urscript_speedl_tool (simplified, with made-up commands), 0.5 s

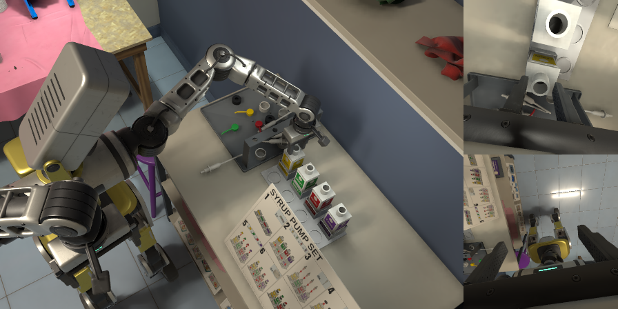R -191 716 233, 0 100 0, -79 0 -62, 110. L 260 1146 758, 0 100 0, -88 0 -48, 39. Base. Camera 1302, 3 84 54, 100 -4 0

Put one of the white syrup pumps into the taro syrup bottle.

right: speedl(in_tool([0.000, 0.000, 0.000, 0.00, 0.00, 0.00]), a=5)
right: rq_move(0)
left: speedl(in_tool([-0.125, 0.004, -0.053, -0.22, 0.23, -0.42]), a=5)
left: rq_move(165)
set_base([0.000, 0.000, 0.000])
